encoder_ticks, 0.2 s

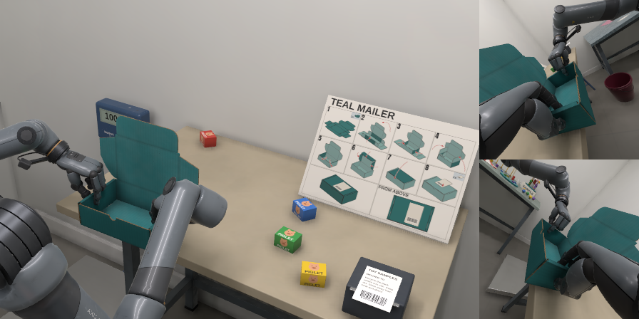R joints 12 20 -4 109 66 -78 -49, 550 -123 42, 18 30 -94, 31 89 34, 0, tips 14 40 121, 25 58 123, 6 45 64, -14 43 56. L joints 23 44 -26 112 76 -61 -29, 543 94 51, 8 -23 -97, -35 90 -25, 0, tips 15 -38 122, 24 -55 125, 6 -44 68, -13 -41 60. Torso joints 622. Base. Camera -275 -765 801, 78 41 -48, 49 -87 5
2190,2271,2000,3294,2795,1156,1491,0,14,40,121,25,58,123,6,45,64,-14,43,56,2305,2552,1752,3322,2918,1357,1714,0,15,-38,122,24,-55,125,6,-44,68,-13,-41,60,622,0,0,2048

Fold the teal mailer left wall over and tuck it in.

2189,2270,2001,3273,2798,1157,1483,0,19,54,116,24,45,117,6,43,62,-13,43,56,2291,2543,1765,3310,2947,1376,1674,0,22,-71,104,21,-19,101,6,-44,65,-13,-42,57,621,0,0,2048
